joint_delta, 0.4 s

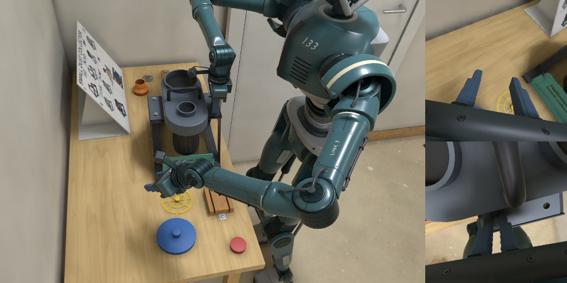R joints 87 34 -103 128 -104 82 101, 319 -99 222, 4 -3 -100, -10 -99 2, 12. L joints 70 52 -95 97 -113 25 9, 550 153 186, 51 -51 -69, -71 -71 0, 45. Torso joints 492. Base. Camera 597 860 1084, -20 -67 -72, -97 22 6

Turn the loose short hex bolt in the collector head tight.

R470508532504489527936496 L500500500501498500502500 B500500500
